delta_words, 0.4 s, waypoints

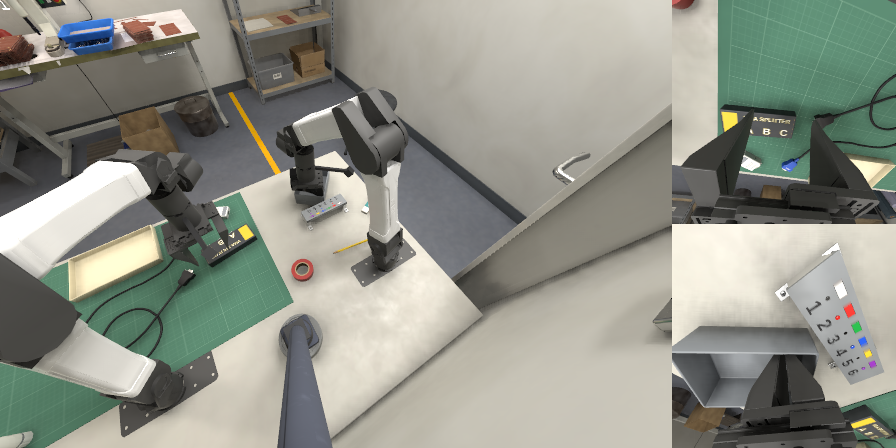R -50 607 510, -3 100 -2, 12 -1 -99, 3. L -309 521 244, 0 100 -6, -82 -3 -58, 75. Camera 632, 0 84 54, 100 0 0

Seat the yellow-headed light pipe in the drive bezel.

R right 2 up 57 near 17 cw 11 close 1
